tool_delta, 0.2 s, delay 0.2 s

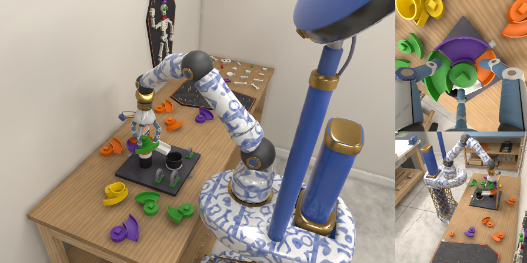R -189 838 1061, -7 99 -13, 15 13 98, 82, tips 0 -49 146, 42 25 146, -42 25 146. Base. Camera 999, 3 59 80, 100 -5 0

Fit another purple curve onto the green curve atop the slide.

R501477457499498503510t500495500i504502500m495502500
